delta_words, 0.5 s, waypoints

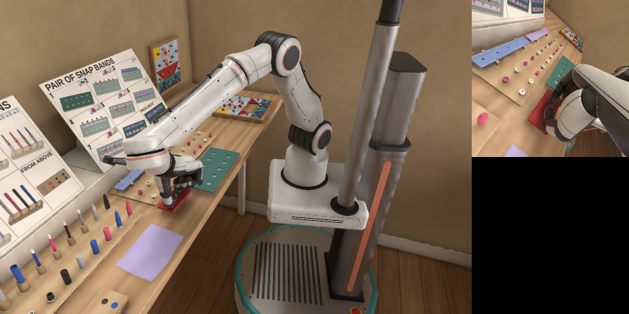R -173 610 730, 1 100 5, 26 -5 96, 0, tips 24 50 155, 26 80 157, 9 62 99, -14 58 89, -30 56 80. Base. Camera 640, 0 54 84, 100 0 0

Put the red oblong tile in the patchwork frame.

R right 9 up 34 away 99 ccw 1t500501499i500498499m500500500r500501499l501500500 B500500500
